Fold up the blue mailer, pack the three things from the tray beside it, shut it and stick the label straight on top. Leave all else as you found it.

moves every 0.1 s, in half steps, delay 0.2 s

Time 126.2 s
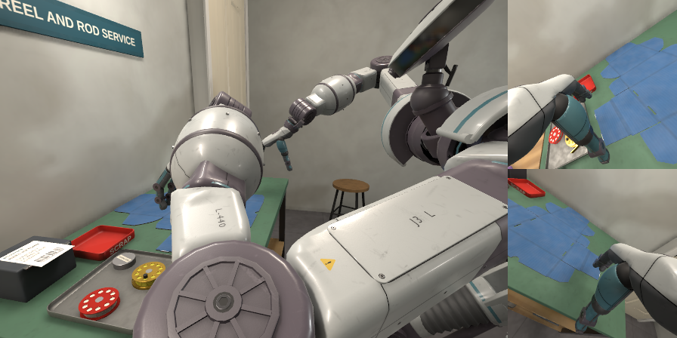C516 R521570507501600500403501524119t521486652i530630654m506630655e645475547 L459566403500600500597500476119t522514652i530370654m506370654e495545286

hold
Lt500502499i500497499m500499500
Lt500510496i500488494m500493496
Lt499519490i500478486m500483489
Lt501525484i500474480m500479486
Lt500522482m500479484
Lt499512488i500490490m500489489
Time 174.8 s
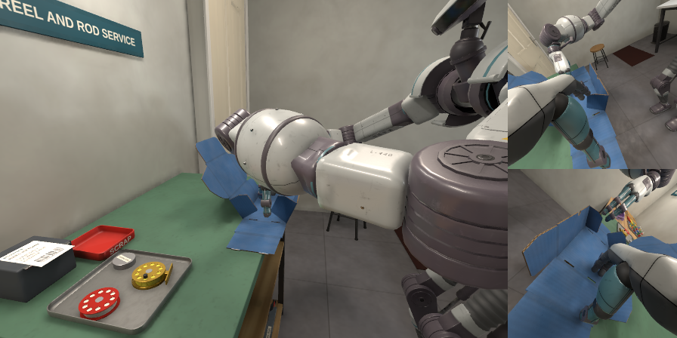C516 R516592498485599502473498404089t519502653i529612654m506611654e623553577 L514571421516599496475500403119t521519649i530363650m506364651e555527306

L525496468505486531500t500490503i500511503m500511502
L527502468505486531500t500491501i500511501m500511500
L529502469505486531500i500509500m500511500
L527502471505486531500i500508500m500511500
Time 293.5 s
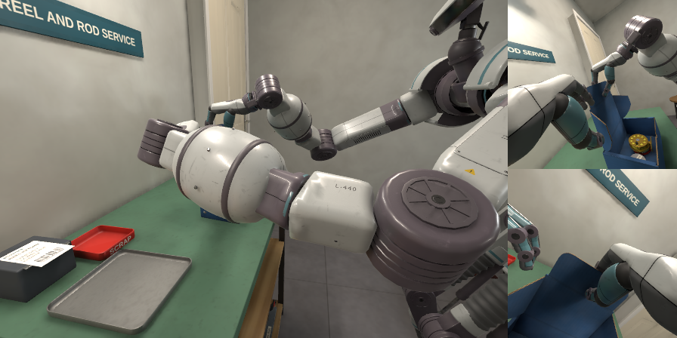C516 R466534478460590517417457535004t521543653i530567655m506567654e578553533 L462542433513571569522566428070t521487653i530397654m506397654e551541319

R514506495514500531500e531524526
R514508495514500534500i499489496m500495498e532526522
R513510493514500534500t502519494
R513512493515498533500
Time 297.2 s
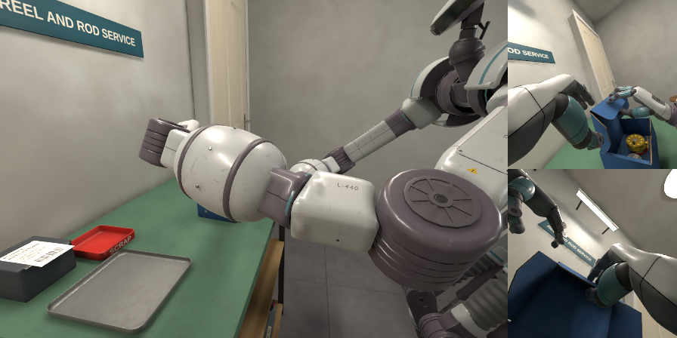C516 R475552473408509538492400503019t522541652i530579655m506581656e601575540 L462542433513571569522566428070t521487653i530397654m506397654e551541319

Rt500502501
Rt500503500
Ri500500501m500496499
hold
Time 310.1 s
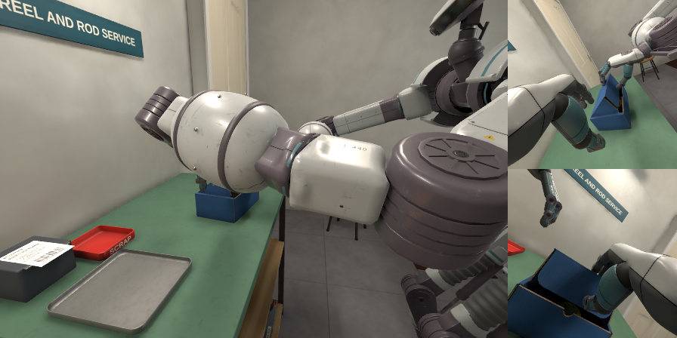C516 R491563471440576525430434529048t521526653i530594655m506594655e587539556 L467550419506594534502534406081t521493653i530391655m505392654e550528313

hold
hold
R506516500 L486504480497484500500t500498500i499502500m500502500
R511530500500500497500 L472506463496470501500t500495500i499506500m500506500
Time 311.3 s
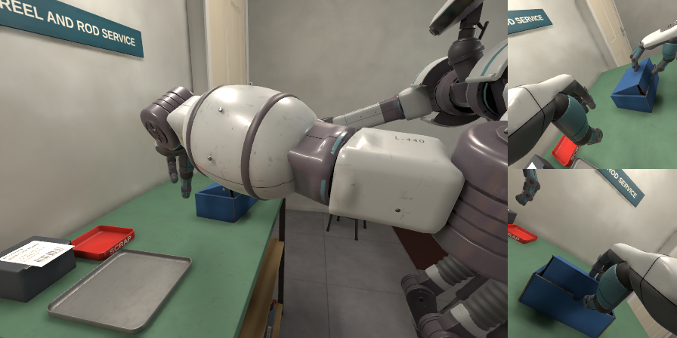C516 R495569468459590517417456535048t521527653i530594654m506595655e586540554 L453553401490596528546529416043t521475654i530412655m505412654e560522299

R504530499493500481500t500496500m500501499 L467506457497464506500t500499500i500502500m500501500
R501524499496500493500 L467508457497464508500t501492498i500505499m500503499
R500514500i500499500 L467508457498466513500t500498500i500501500m500501500
R501502501t500501500i500499501m500499501 L467508457498468516500t500495499i500503499m500501500
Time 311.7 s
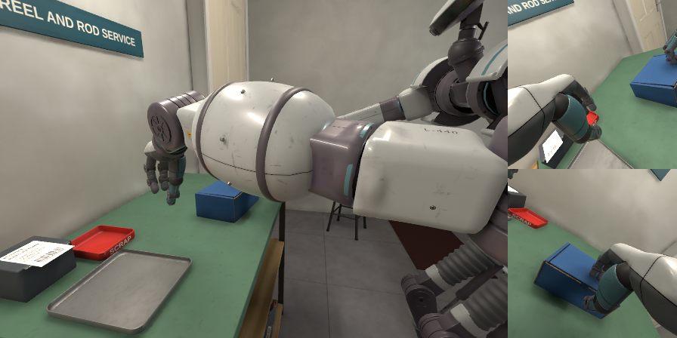C516 R498576467476596510411474537052t521524653i530595654m506597654e586542554 L445555391480596521566529431036t521471654i530415655m505414654e563519294

R500470508499498496500i500496501m500496501 L467510454498468518500t499501501i500498501
R501438521496498493500i500496500e502464523 L465510456500470520500t500501500i500498500
R503436550487494487500m500495500e526462547 L467510457501470521500
R507458579481490480500t501504500i500498500m500499500e555468572 L468508456500468523500t500501500
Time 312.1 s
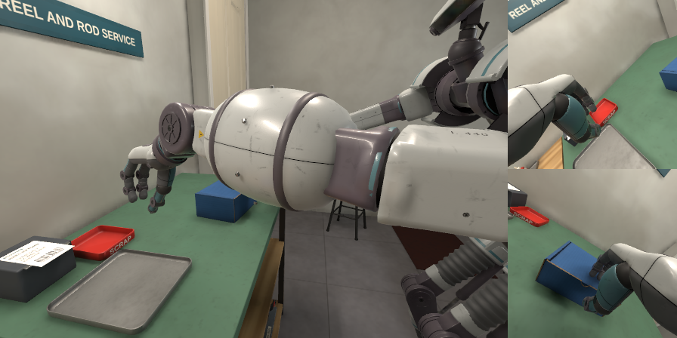C516 R498572468477597509410476537050t521524653i530593655m506596655e586538556 L437557381465593513577536448031t521467653i530416655m505416654e567521291

R510474596475488477500t500501500m500498500e571474579 L468510458498468521500
R508474598475486477500t500501500e574474573 L467508460498468521500
R507476596475486477500t500498500m500498500e570474563 L464514460500468520500
R505476595475488477500t500499500e563474553 L462516461501470521500
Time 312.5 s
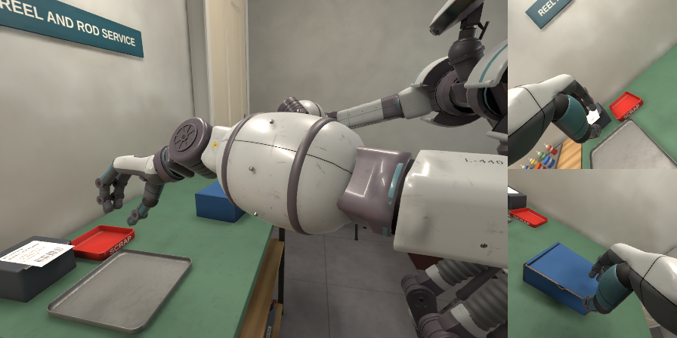C516 R500563483491599494406494532045t521526653i530591655m506593655e599532571 L430558371449586504581549467033t521469653i530415654m505416654e570528291

R508480595475488474500e557478545 L462528472502478526500
R508480589478488477500e545480535 L461536485502486531500
R505486557486492486500 L462546498505492534500e508592543
R500496520 L463550505507496533500e510600551
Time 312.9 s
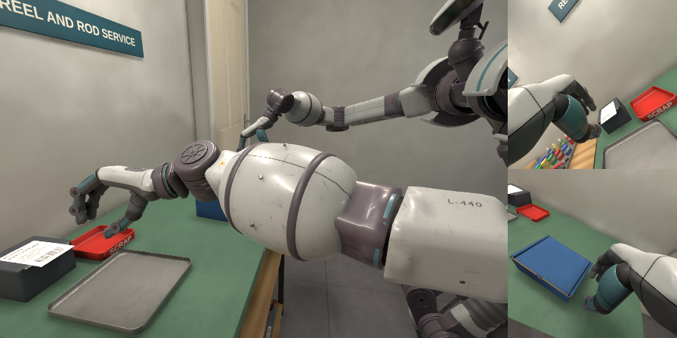C516 R503557503511596476404516521046t521525653i530591655m506591655e611527581 L421562364436576495576563482033t521469653i530415654m505416654e570540296

L477536502504498521500e508572540
Le507534519
hold
L501500501
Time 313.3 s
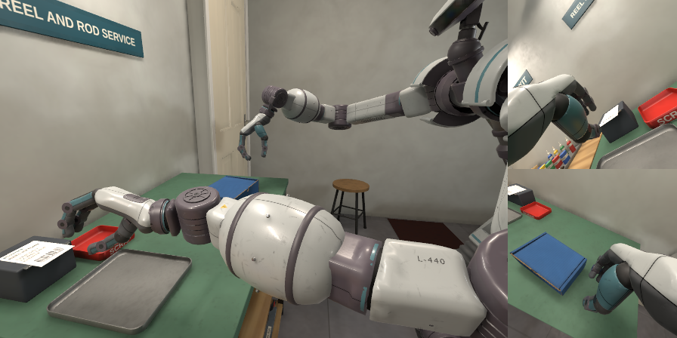C516 R503557507516595472404521518046t521525653i530591655m506591655e612526582 L414569365423564496564576486033t521469653i530415654m505416654e572554303

L500504500499500501500
L497502500
L483514505
L457532513
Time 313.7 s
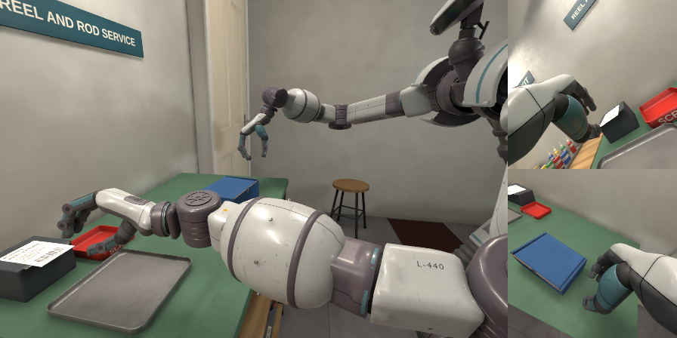C516 R503556507515595473404521518046t521525653i530591655m506591655e612526582 L415569365422563496563576486033t521469653i530415654m505416654e572555303

L440544519e462526562
L439540520e461520563
L447526515e466514557
L459508509e471506545
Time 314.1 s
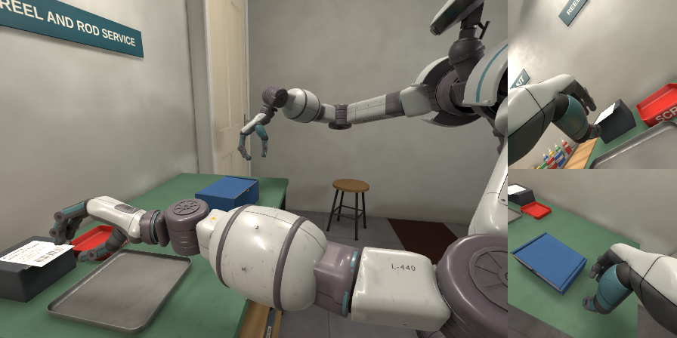C516 R503557507515595473404521518046t521525653i530591655m506591655e612526582 L405576367422563496563576485033t521469653i530415654m505416654e565559315

L465500506e474500536
L467500509e475498535
L473498507t500497500i500503500m500503500e483496525
L489496503t500498500i500501500m501500500e491496508
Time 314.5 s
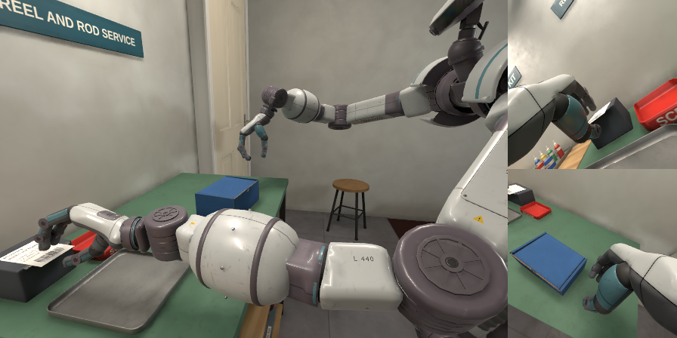C516 R503556507515595473404521518046t521525653i530591655m506591655e612526582 L396578370422563496563576486033t521469653i530415654m505416654e559560323

L500494497t500493499i500503500m500502500e500498497
L504492499t500498500i500501500m500502500e501498496
L504494499t500496500i500504500m500504500e501498496
L503496500i500504500m500504500e502496493
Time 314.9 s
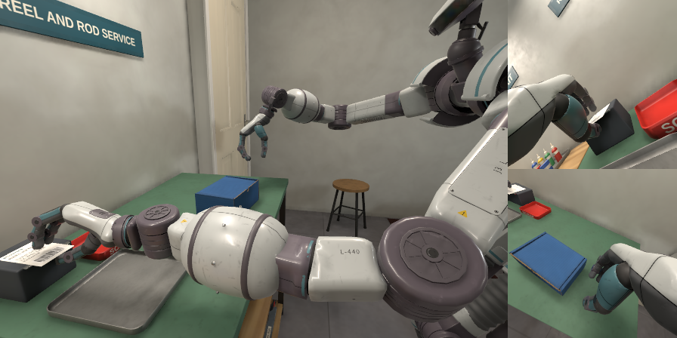C516 R503556507515595473404521518046t521525653i530591655m506591655e612526582 L393577370422563496563576486027t521465653i530417654m506417654e558559324

L503496500t500494500i500507500m500507500
L503494500t500497500i500504500m500504500
L503494500t500497500i500504500m500505500
L503494500t500497500i500504500m500505500
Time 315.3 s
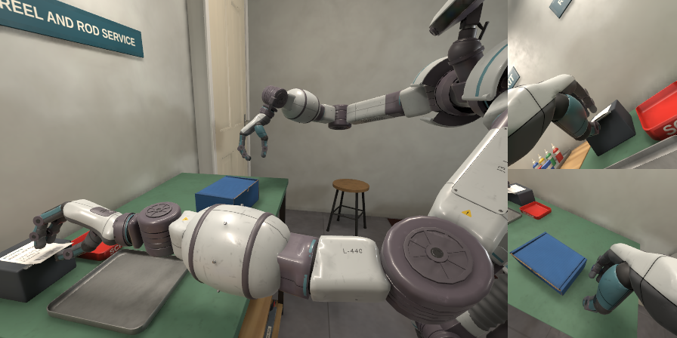C516 R503557507515595473404521518046t521525653i530591655m506591655e612526582 L394576370422563496563576486017t522461653i530423654m506423654e558558323

Lt500496500i500504500
R500500500 L500498500i500505500m500505500
Lt500496500i500505500m500505500
Lt500496500i500505500m500505500
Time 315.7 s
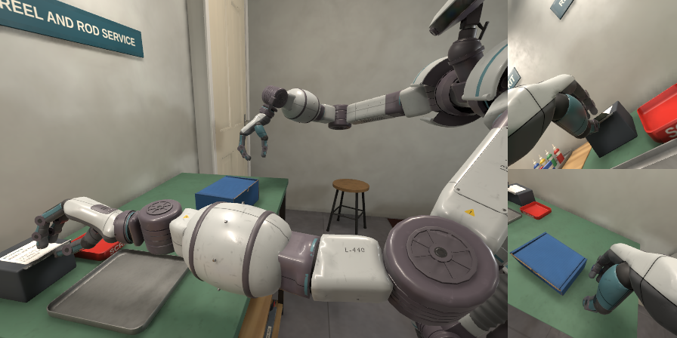C516 R503556507515595473404521518046t521525653i530591655m506591655e612526582 L395575370422563496563577486009t522457653i530427654m506429654e558558322

Lt500496500i500505500m500505500
Lt499496500i500505500
Lt499496500m500501500
L497494500t500497499i500502499m500501499
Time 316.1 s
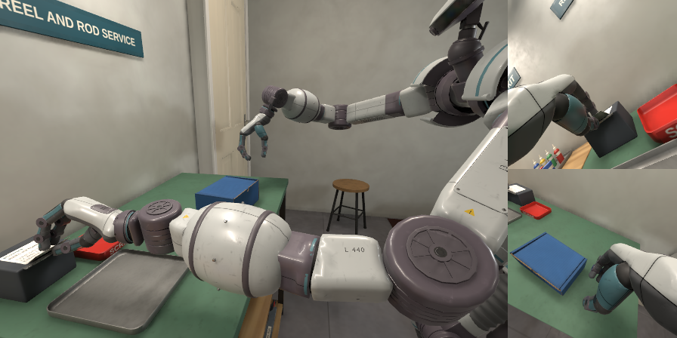C516 R503556507515595473404521518046t521525653i530591655m506591655e612526582 L395575370422563496563577486000t522453653i530433655m506434655e558558322

L490482501t501490496i500506497m500504498
L486470503t502484494i500510496m501506497
L486466503t502484494i499510496m501506497
L486468503t502484494m501507497
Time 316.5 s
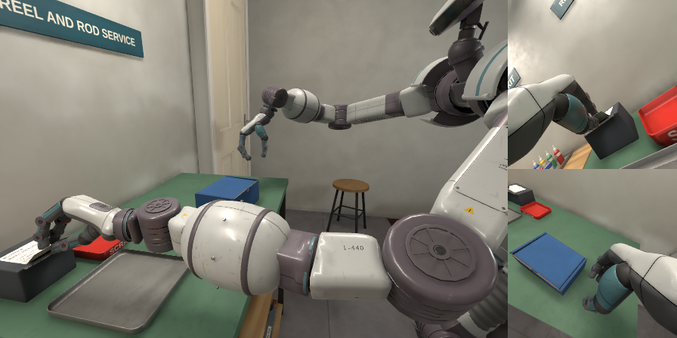C516 R503556507515595473404521518046t521525653i530591655m506591655e612526582 L393573370422563496563576486000t522452653i530435654m505435654e557555322

L484470504
L484468504
L484468504i500510496m500505498
L489464503
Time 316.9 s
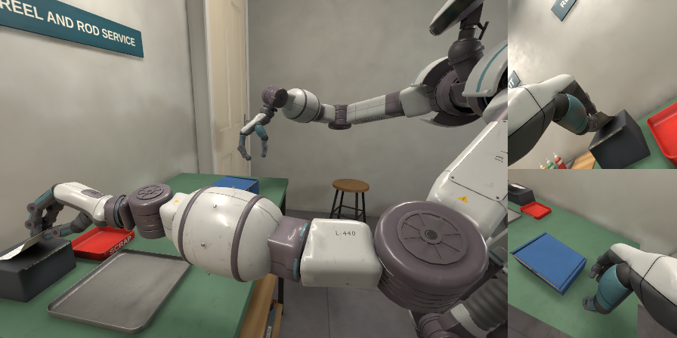C516 R503556507515595473404521518046t521525653i530591655m506591655e612526582 L390566371422563496563576486000t522451653i529435654m506436654e553551323

L493460501
L504456504e496472484
L521456516501500501500e506478475
L543466530503502503500
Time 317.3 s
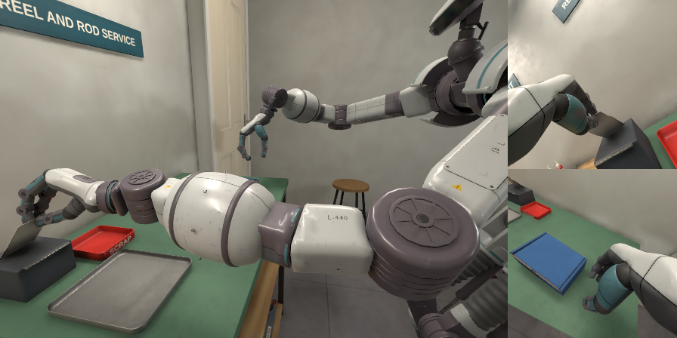C516 R503556507515595473404521518046t521525653i530591655m506591655e612526582 L388557371422563496563576486000t522451653i529435654m506436654e551546322

L566484551501504504500
L578494564501506504500
L581498569501506504500e530524476
L582500568501506504500e527522479
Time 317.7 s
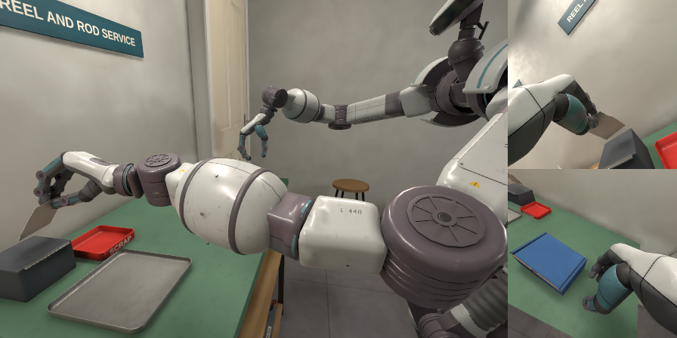C516 R503556507515595473404521518046t521525653i530591655m506591655e612526582 L399551380421561498561578485000t522451653i529435654m506436654e556548316

L584500569501506504500e526524486
L584500569501506504500e524524491
L581498569501504504500e520524495
L581500569501504504500e518526499
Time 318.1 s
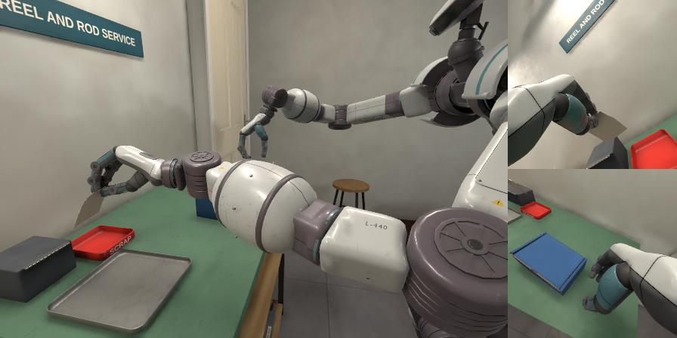C516 R503556507515595473404521518046t521525653i530591655m506591655e612526582 L417551395419558502557580484000t522451653i529435654m506436654e562553312

L581498569503506506500e517526500
L582498568503506506500
L582500568501506504500
L582498571501506504500e511526512
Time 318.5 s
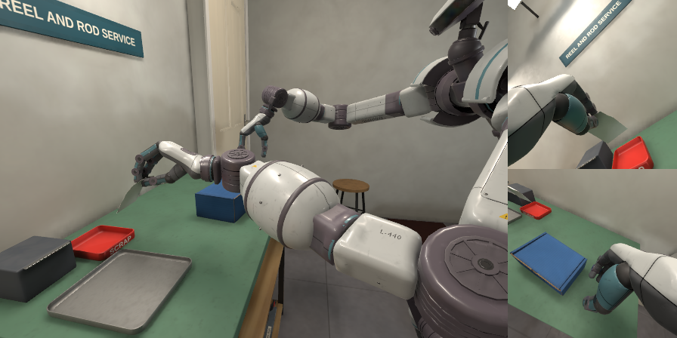C516 R503556507515595473404521518046t521525653i530591655m506591655e612526582 L435550410417555506554583483000t522451653i529435654m506436654e566559313

L582498571501506504500e510526516
L581498569500506506500e508530520
L582500568501504504500e509532524
L579500568501504504500e507532530
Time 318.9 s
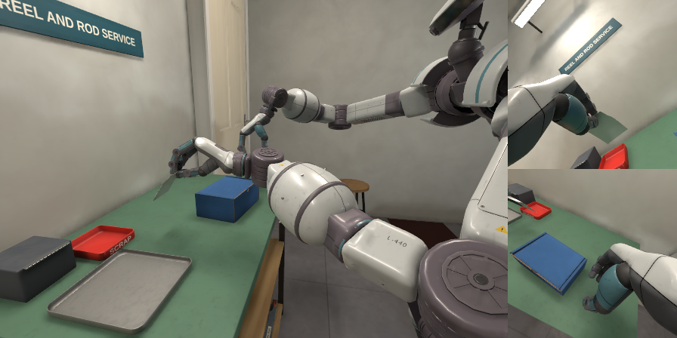C516 R503556507515595473404521518046t521525653i530591655m506591655e612526582 L453549426415552510550585481000t522451653i529435654m506436654e568565316

L575498569501504504500e504532535
L565506573500504503500e499536545
L552506574e495534555
L543508576e492534564
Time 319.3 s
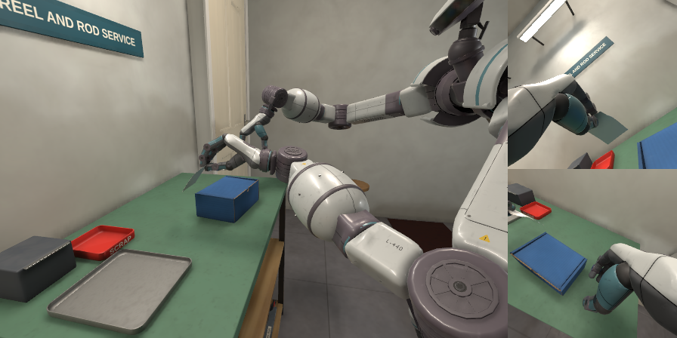C516 R503556507515595473404521518046t521525653i530591655m506591655e612526582 L470550441414549513547586481000t522451653i529435654m506436654e569572324

L541508577e490532568
L541508577e492530569
L541508577e496530571
L530506560e498522555
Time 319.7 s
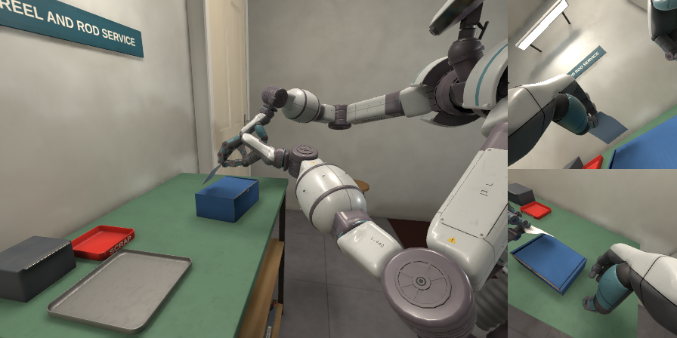C516 R503557507515595473404521518046t521525653i530591655m506591655e612526582 L480551457414549513546586480000t522451653i529435654m506436654e567579338

L514504529e500510525
Le500502503
hold
hold
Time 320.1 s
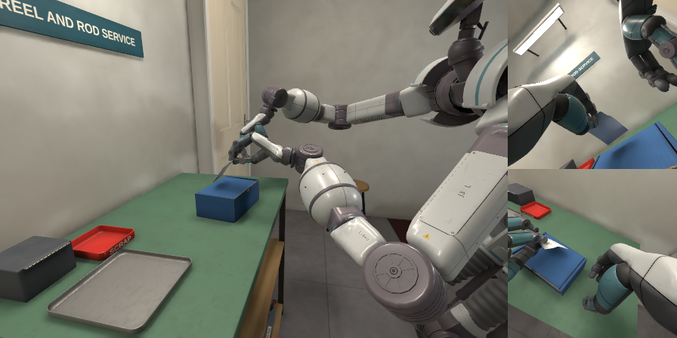C516 R503556507515595473404521518046t521525653i530591655m506591655e612526582 L485552468414549513546586480000t522451653i529435654m506436654e567582346

hold
hold
hold
L500500500
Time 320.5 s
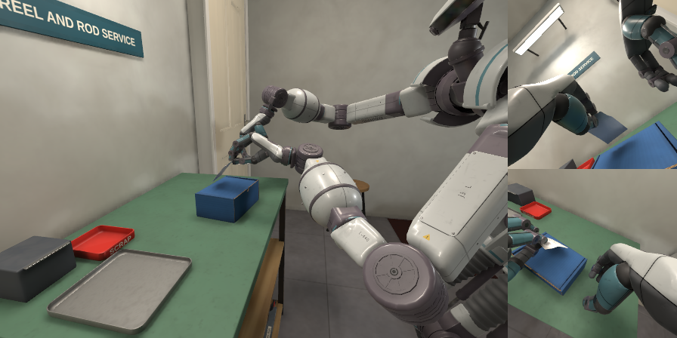C516 R503556507515595473404521518046t521525653i530591655m506591655e612526582 L485552467414549513546586480000t522451653i529435654m506436654e567582346

hold
hold
L496512507496504501500
L494524511491506506500
L496530507491504506500
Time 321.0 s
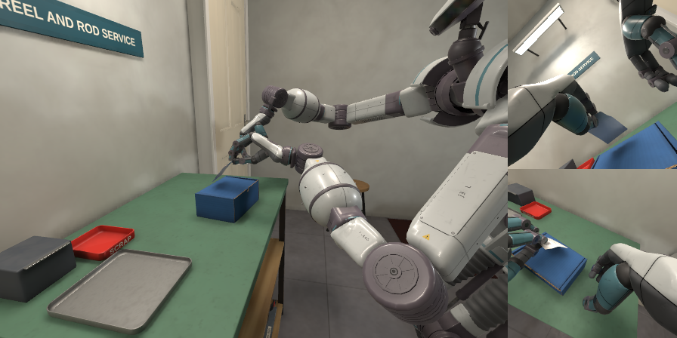C516 R503556507515595473404521518046t521525653i530591655m506591655e612526582 L484553468414549514546586478000t522451653i529435654m506436654e567582346

R497500497500498500500t500502500i500498500m500498500 L503528503494504500500e502498490
R485504490504486501500t500505500i500494500m500494500 L507524499494502494500e500496489
R469506480508474500500t500508500i500491500m500491500 L511524495495500489500e502498493
R462508475513468499500t500510500i500494500m500494500 L511526495492500483500t503484494m500505497e499496496
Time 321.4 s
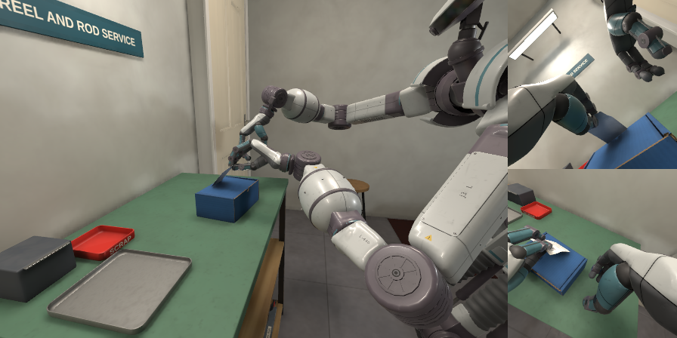C516 R502557506516595474403520514042t521526653i530589655m506589655e611526581 L485559469414549513544585473000t522451653i529435654m506436654e568582344

R461508474513466499500t500504500i500494500m500494500 L510526496490500479500e492492497
R464508474511466500500t500504500m500496500 L506524497491500476500
R464508474513466502500t500501499i500497499m500498499 L504526499489500474500
R465508475513466502500t501508498i500494498m500497499 L503526500489500474500
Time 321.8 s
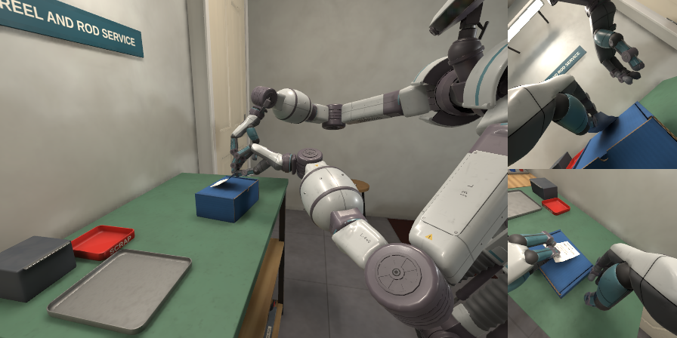C516 R494559501522597488403521491026t521534653i530581655m506581655e600525574 L487565468422562510556576468000t522451652i529435654m505436654e566581343

R464508474511468500500t500501500i500499500m500499500 L500526500492500477500
R464508474511468500500t500502500i500499500m500499500 L497514500495500486500
R464510471511468500500t500506499i500496499m500497499 L499504501
R464514463510470502500t500499500i500501500m501500500
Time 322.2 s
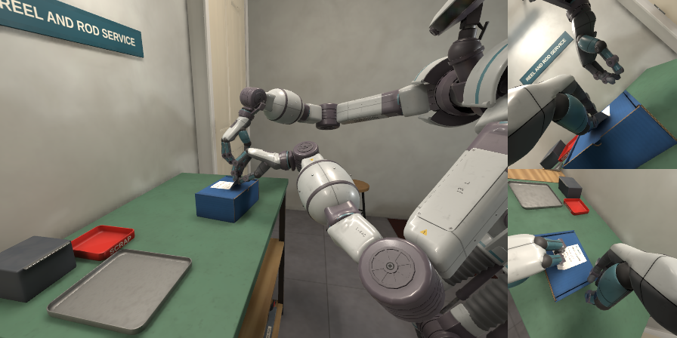C516 R486560496523597502408523469020t522538653i530578654m506579654e590524566 L488571468432574505567564463000t522451652i529435654m505436654e564579345

R463518450507474502500m500501501
R460526433504478501500t499495501m500502501e451502444
R459530426501482501500i500502501e453504440
R475520451
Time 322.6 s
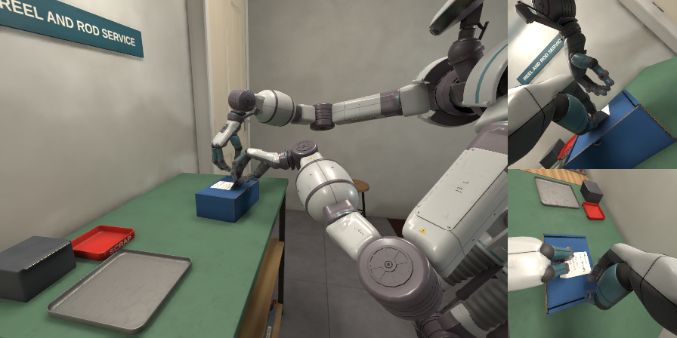C516 R478564486521597512416524452021t522537653i530578654m506579655e580524555 L488571468433574505568564463000t522451652i529435654m505436654e564579345

R492506483
hold
hold
R501500501500500500500
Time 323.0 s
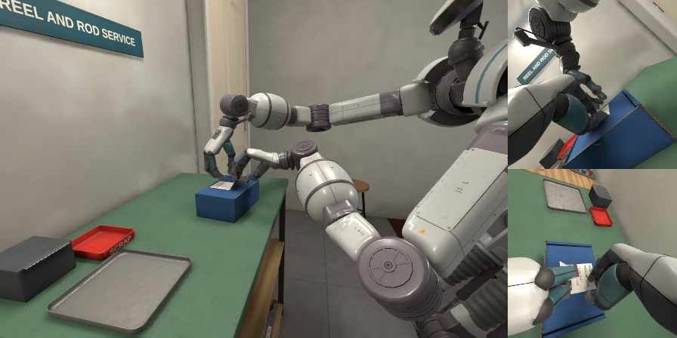C516 R474567479521597513418524449023t521536653i530579655m506579655e576525550 L488571468433574505568564463000t522451652i529435654m505436654e564579345

hold
L499502499
L499502496
hold
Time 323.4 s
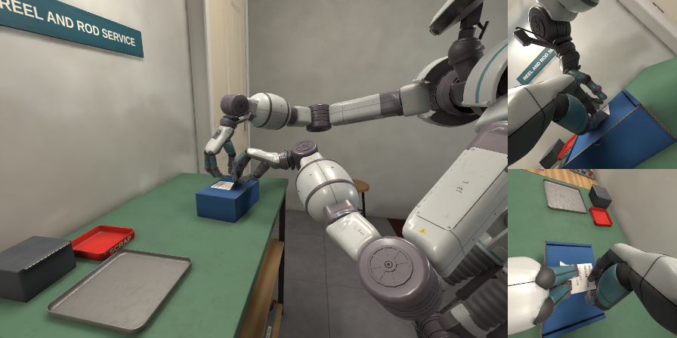C516 R475567480521597513418524449023t521536653i530579655m506579655e576525550 L488571468433574505567564463000t522451652i529435654m505436654e564579345

hold
hold
R500514500
R500528500
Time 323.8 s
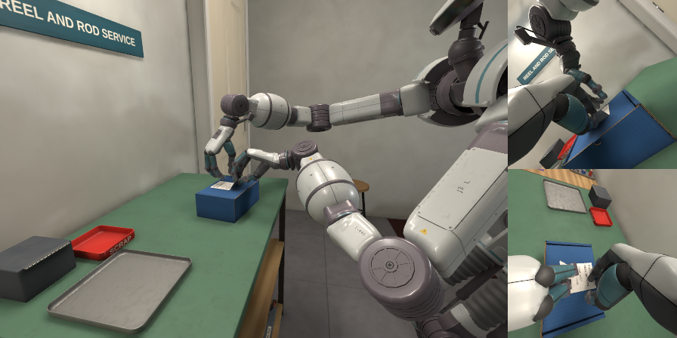C516 R475567480521597513418524449023t521536653i530579655m506579655e576525550 L488571467433574505567564463000t522451652i529435654m505436654e564579345

R500534500
R500528500 L499500501t502488496i500508497m501503499
R501524501 L497496500501498499500t501496499i500503499m500501500
Ri500503501 L496494501504496499500t500501500i500499500m500499500
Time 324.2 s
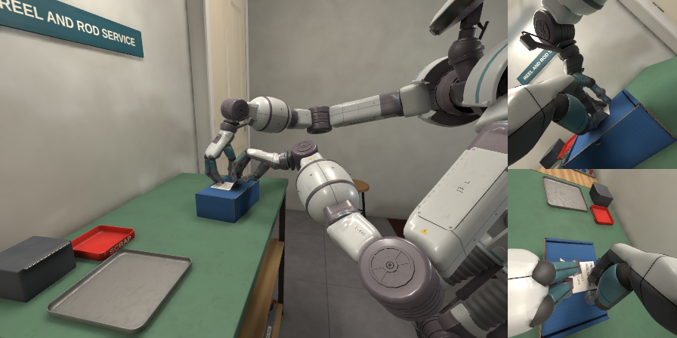C516 R474571479520597512417523449021t521536653i530576654m506579654e577527550 L488571467433574505568564463000t522451653i529435654m505436654e564579345

R503522503i500504501 L494494503504496499500
Ri500505502m500502501 L494492503504496499500t499499500i500501500m500501500e493498507
Ri500506502 L494492500504494499500i499500500m500501500
Ri500507502m500503501 L497492500503494497500t499500499i500498500m500498500
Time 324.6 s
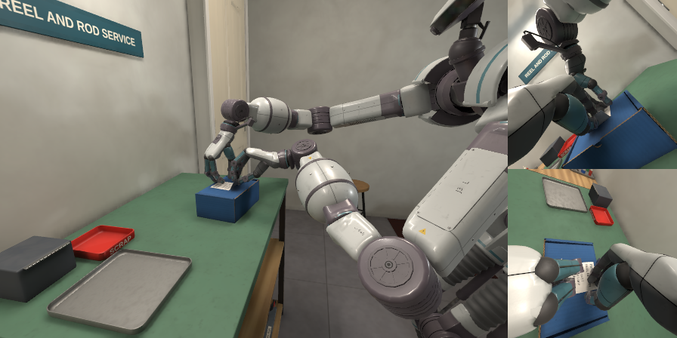C516 R474571479519597512417523449020t521536653i530575653m506577654e577528550 L487570468434575506569564467000t522454653i530434654m505435654e564580347

Ri500508502 L504494499501498496500t499503499i500493500m500493500
Ri500509502m500504501 L513496496497500494500t498508498i501489500m500487499
Ri500510503 L520496492496500493500t498510498i500488500m500487500
Rm500505502 L520494492496500490500t497508498m500492500
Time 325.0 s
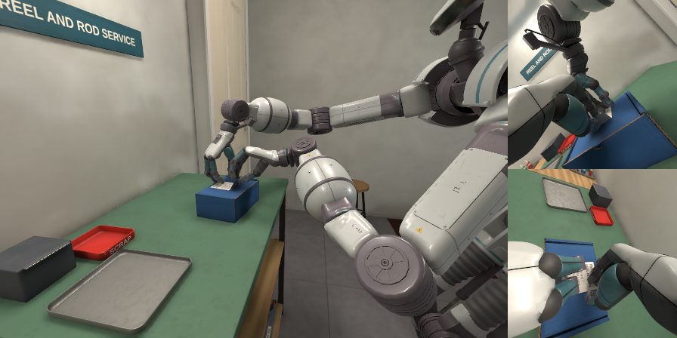C516 R474571479520597511417523448020t521536653i530575653m506578653e577528550 L488570467436576505572562469011t523461654i529429654m505429654e563580348

Ri500513504 L517492492496502482500t497505499
Ri500515504m499506503 L514488492495504472500t496503499
Ri500516504 L514486492493504467500e472474511
Ri499518504 L514488495493504467500t496502500e470472515
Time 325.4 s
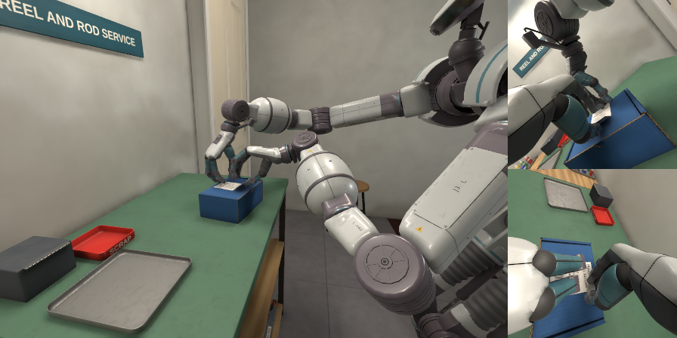C516 R475571479520597512418523448019t521536653i530573653m506578654e577528550 L491569465446584503579552467026t523467652i529421654m505421654e562578348

Ri499519504m500505502 L509492497495504477500t496502500
Ri499521504m500503501 L504494499497502489500t496502501
Ri500521504m500498499 Lt500499501
Ri500522504m500496499 Lt502496501
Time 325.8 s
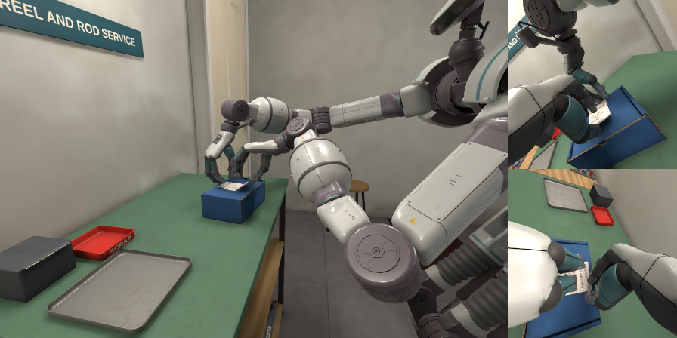C516 R475571479520597512418523448022t521536653i529574653m506583656e577528550 L494568464460591501585538464027t519468652i529421654m505421654e558575350

Ri500522504
Ri500523504m501496499 Lt501497500
Ri500524504m501496498 L494504503
Rm501495498 L493506504
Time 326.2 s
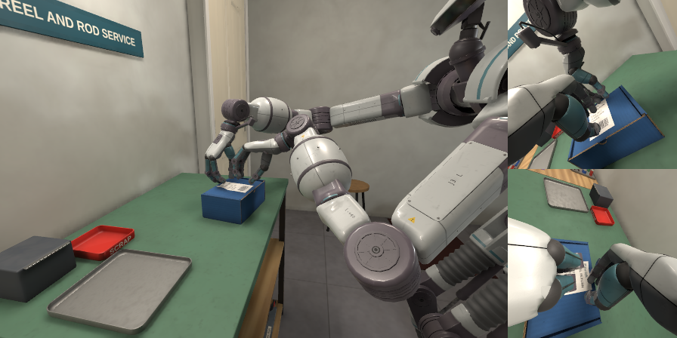C516 R475571479520597512418523448022t521536653i530575654m505582656e577528550 L494568464460592501585537464023t521464653i529421654m505421654e558574350

Ri500525504
Ri500526504m501494498
Ri500527504m501493497
Ri500528504
R499516504i500529504m500492497
R504496510501502499500
